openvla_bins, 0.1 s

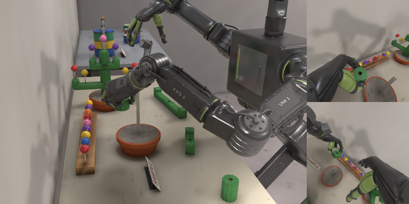R -18 -208 1128, 0 92 40, -94 13 -30, 96, tips 15 -12 123, 21 106 124, 4 106 125, -13 107 122, -28 104 102. L -103 -2 1042, 0 54 84, 100 -1 1, 42, tips 15 -16 124, 24 -73 126, 7 -72 126, -10 -42 58, -22 -40 53. Base. Camera 640, 0 -92 -40

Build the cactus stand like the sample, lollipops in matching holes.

128 128 128 128 128 128 255 128 128 128 128 128 128 128 128 128 128 128 128 128 128 128 134 117 132 126 141 133 70 128 128 128 128 128 128 128 128 128 128 128 128 128 128 128 128 128 128
